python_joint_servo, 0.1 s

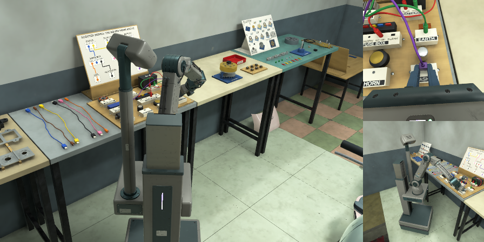R joints 5 21 -19 106 61 51 -103, 614 -70 904, 51 43 -75, 66 -75 1, 17. Torso joints 347. Base. Camera -1247 -33 1808, 86 -2 -50, 0 -100 4
arm.servo_j([0.086, 0.363, -0.338, 1.842, 1.065, 0.890, -1.793])
arm.gripper.move(0.017)
torso.move(0.347)
base.move(0.000, 0.000, 0.000)

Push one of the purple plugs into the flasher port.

arm.servo_j([0.085, 0.381, -0.337, 1.840, 1.058, 0.884, -1.792])
arm.gripper.move(0.000)
